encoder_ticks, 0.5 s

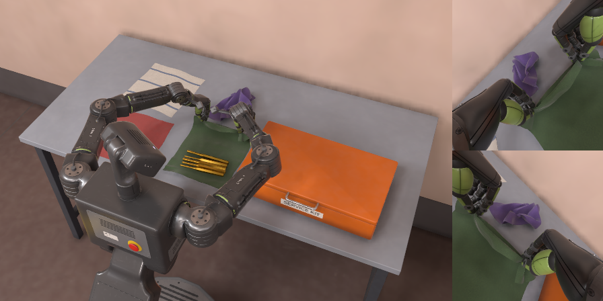R joints 92 18 -102 63 74 -49 43, 669 -69 58, -1 4 -100, 98 21 0, 0, tips 13 40 124, 20 50 125, 4 46 123, -13 47 122, -27 49 109. L joints 88 23 -96 61 79 -48 29, 674 98 55, -2 -6 -100, -95 30 0, 0, tips 14 -38 124, 23 -51 125, 5 -50 125, -12 -47 122, -28 -49 109. Torso joints 338. Base. Camera -691 -660 1562, 61 29 -74, 41 -91 -2
3093,2257,884,2769,2891,1488,2535,0,13,40,124,20,50,125,4,46,123,-13,47,122,-27,49,109,3053,2304,951,2746,2944,1504,2373,0,14,-38,124,23,-51,125,5,-50,125,-12,-47,122,-28,-49,109,338,0,0,2048

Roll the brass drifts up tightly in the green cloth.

3056,2233,887,2712,2883,1517,2512,0,18,66,113,19,36,119,5,44,121,-13,47,122,-27,49,109,3018,2281,956,2693,2940,1532,2345,0,18,-65,113,20,-37,119,5,-44,122,-12,-47,122,-28,-49,109,338,0,0,2048
